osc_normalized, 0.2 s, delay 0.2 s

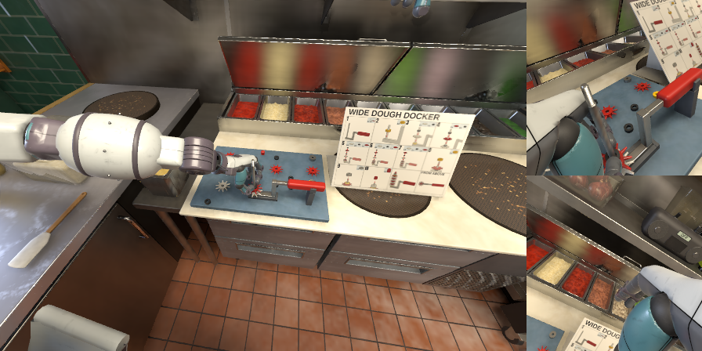R 682 -125 1461, 0 0 -100, 100 0 0, 119, tips 21 -14 152, 30 130 154, 6 130 155. L 563 156 975, -4 -32 -95, -97 24 -4, 6, tips 25 -38 133, 28 -73 135, 9 -56 79. Base. Head 14 48. Camera 156 20 1500, 65 17 -74, 25 -97 0

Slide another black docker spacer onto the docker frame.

[0.000, 0.000, 0.000, 0.000, 0.000, 0.000, -1.00, 0.000, 0.000, 0.000, 0.000, 0.000, 0.000, 0.000, 0.000, 0.000, 0.036, 0.036, 0.047, 0.000, 0.000, 0.000, 0.89, 0.000, 0.031, 0.007, -0.001, -0.031, 0.007, 0.000, 0.000, 0.000, 0.000, 0.000, 0.000, 0.000, 0.000]
